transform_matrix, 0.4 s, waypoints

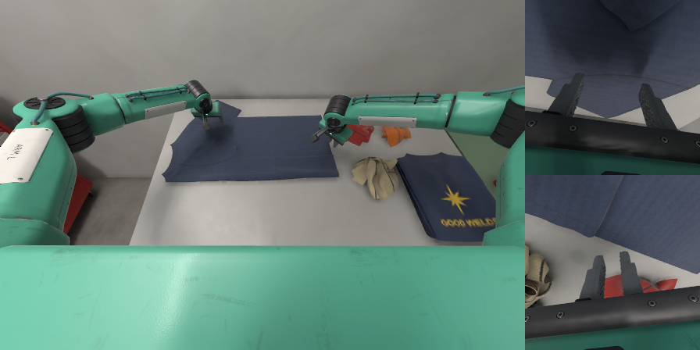R 648 -283 863, 23 -25 -94, 76 65 1, 19. L 795 224 848, 42 -1 -91, 0 100 -1, 69. Base. Head 0 58. Camera 124 0 1454, 53 0 -85, 0 -100 0
right matrix: -0.613 0.756 0.229 0.648 0.712 0.655 -0.254 -0.283 -0.342 0.008 -0.940 0.863; gripper: 0.019
left matrix: -0.907 -0.001 0.421 0.795 -0.007 1.000 -0.013 0.224 -0.421 -0.015 -0.907 0.848; gripper: 0.069
base: 0.000 0.000 0.000
head: 0.001 1.011

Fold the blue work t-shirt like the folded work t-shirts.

right matrix: -0.614 0.756 0.228 0.650 0.712 0.655 -0.254 -0.283 -0.342 0.007 -0.940 0.861
left matrix: -0.907 -0.001 0.420 0.798 -0.007 1.000 -0.013 0.224 -0.420 -0.015 -0.907 0.846
base: 0.052 0.000 0.000
